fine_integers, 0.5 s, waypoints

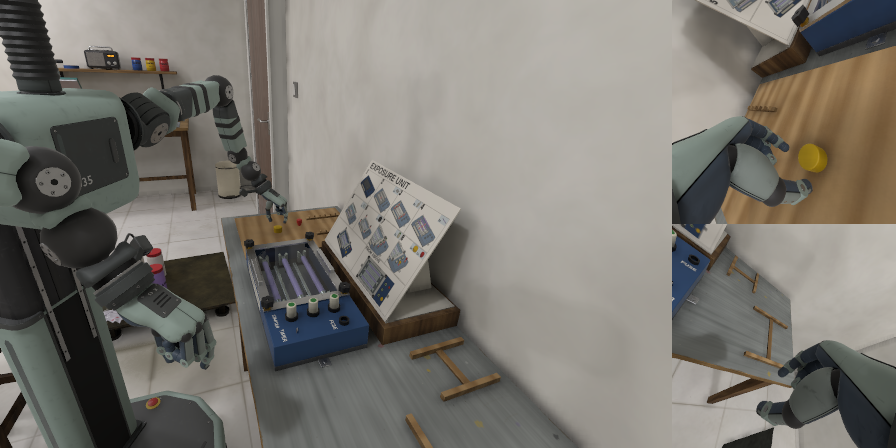R 439 -245 1013, 0 0 -100, 100 0 0, 23, tips 13 15 105, 13 64 106, 6 37 63, -8 34 55. L 280 568 849, 0 0 -100, -100 -2 0, 26, tips 13 -13 104, 13 -67 106, 5 -37 62, -8 -34 55. Base. Camera 684 -552 1376, -15 90 -42, 98 18 4
43921,-24467,101260,22204,22207,-1,2282,1283,1487,10459,1288,6392,10557,551,3667,6257,-828,3365,5544,27985,56767,84870,-22431,21950,27,2634,1256,-1269,10422,1278,-6654,10559,487,-3671,6192,-813,-3374,5510,0,0,0

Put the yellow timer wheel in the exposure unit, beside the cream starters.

43931,-24477,101255,22205,22206,7,2310,1266,1487,10454,1291,6398,10555,567,3706,6210,-830,3361,5480,28361,55640,83628,-22433,21948,33,2621,1267,-1235,10509,1275,-6638,10559,485,-3649,6166,-814,-3374,5496,-1,1,-3
